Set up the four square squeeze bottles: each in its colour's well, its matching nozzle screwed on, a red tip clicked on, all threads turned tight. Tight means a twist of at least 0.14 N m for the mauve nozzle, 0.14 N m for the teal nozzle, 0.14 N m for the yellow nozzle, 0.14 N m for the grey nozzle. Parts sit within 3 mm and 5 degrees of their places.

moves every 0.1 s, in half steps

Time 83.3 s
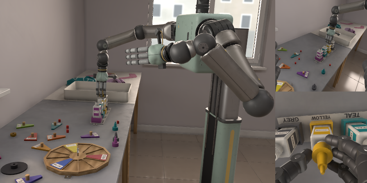C513 R446609703499600501485501401027t500478645i523515646m500523647r477516646e507510734 L509529541451516585586496550126t500576645i523426647m500426647r477426647e607559488

R503500499500608500500t500506498i500499500m500491498r500499500
R503500499500610500500t500510497i500497499m500490497r500497499
R503500499499610502500t500511496i500496499m500489497r500496499
R503500499499610502500
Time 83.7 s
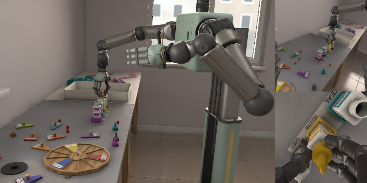C513 R446609703499600501417500444026t500479645i523514645m500523647r477514646e508512734 L509529540451516585586496551126t500576645i523426647m500426647r477426647e607559488

R503500499500610500500t500508498i500499500m500491498r500499500e496504498
R501500498500608500500t500507498r500501500
R501498498500608500500t500506498i500501500
R503500499500576500500t500505499m500492498
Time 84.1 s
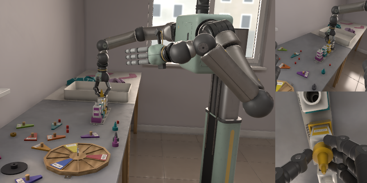C513 R446609703499600501403499523027t500479645i523513645m500524647r477513645e508513735 L509529540451516585586496550126t500576645i523426647m500426647r477426647e607560487

R503500499500532500500t500504499i500502501r500502501
hold
hold
Rt500504499
Rt500503499i500501500m500493498
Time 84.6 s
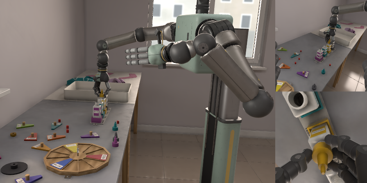C513 R446610703499600501407499537027t500478645i523515646m500523647r477515646e508514734 L509529541451516585586496550126t500576645i523426647m500426647r477426647e607560487

Rt500502499m500495499
Rt500501500i500500499m500499500
R502498501500494500500t500501500i500499500m500501500
R502498501500480500500t500499500i500501500m500501500r500501500
R503500499500458500500m500501500r500502500
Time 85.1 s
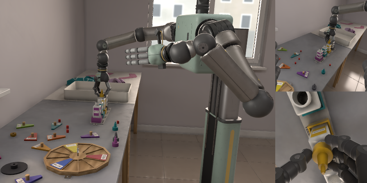C513 R446609703499600501403499526030t500477646i523515646m500525647r477515646e508514734 L509529541451516585586496550126t500576645i523426647m500426647r477426647e607560487

R501500498500424500500t500499500i500502500m500501500
R501498498500400500500t500496500i500504500m500504500r500504500e496490495
R502496501500390500500t500493499i500511500m500506499r500510500
R502498501500390500500t500492499i500513500m500507499r500512500
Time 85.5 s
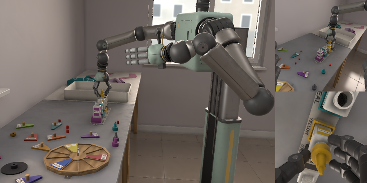C513 R446609703499600501411500453038t500473645i523521646m500529647r477521646e508512734 L509529541451516585586496551126t500576645i523426647m500426647r477426647e608558488

R502500501500388500500m500504499r500510500
R501496498500388500500m500501500e495488497
R503496499500390500500m500499500
R502496501500390500500m500498500
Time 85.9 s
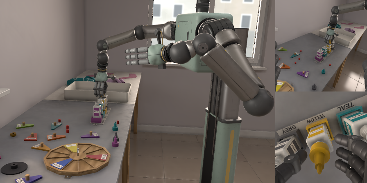C513 R446609703499600501476500403045t500469645i523529646m500531647r477529646e507510734 L509529540451516585586496550126t500576645i523426647m500426647r477426647e607559488

R502498501500390500500
R502498501500390500500e491488495
R502498501502390501500
R502496501502388501500
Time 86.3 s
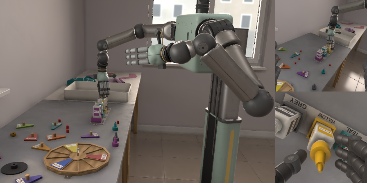C513 R446609703499600501548501412044t500469645i523529646m500530647r477529646e507508734 L509529541451516585586496550126t500576645i523426647m500426647r477426647e607560487

R503496499500390500500
R502498501500390500500
R502498501500390500500e494484494
R502498501501392498500
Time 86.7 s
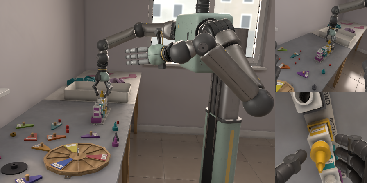C513 R446609703499600501597501477044t500469645i523529646m500530647r477529646e506506734 L509529541451516585586496550126t500576645i523426647m500426647r477426647e607559488

R500496500500390500500
R502498501500390500500
R504500502500390500500
R502498501500388500500
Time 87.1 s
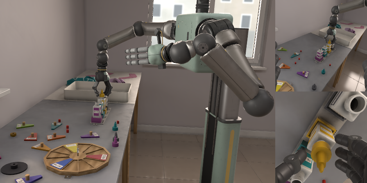C513 R446609703500600501582500557044t500469645i523529646m500530647r477529646e506504733 L509529541451516585586496550126t500576645i523426647m500426647r477426647e607559488

R502498501500388500500e493484496
R500498500500390500500
R500498500500390500500
R502498501500404500500
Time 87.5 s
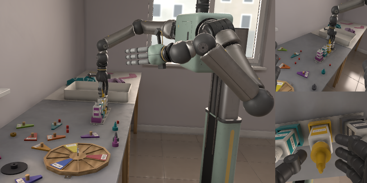C513 R446609703500600501503499600044t500469645i523529646m500530647r477529646e505502732 L509529540451516585586496550126t500576645i523426647m500426647r477426647e607559488

R503498499499446502500
hold
R502498501500498500500
hold
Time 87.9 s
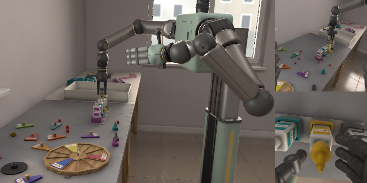C513 R446609703499600501487499599044t500469645i523529646m500530647r477529646e505501732 L509529541451516585586496550126t500576645i523426647m500426647r477426647e607559488

hold
hold
Rt500502500m500496500
Rt500507500m500488501
hold
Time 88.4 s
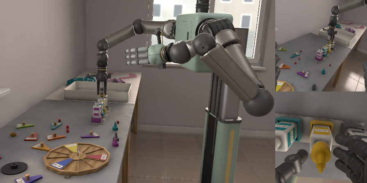C513 R446609703499600501487499599035t500471645i523529646m500524647r477529646e505501732 L509529541451516585586496550126t500576645i523426647m500426647r477426647e607559488

Rm500487500
Rm500486499
Rt500504500m500486499
Rt500506500m500486499
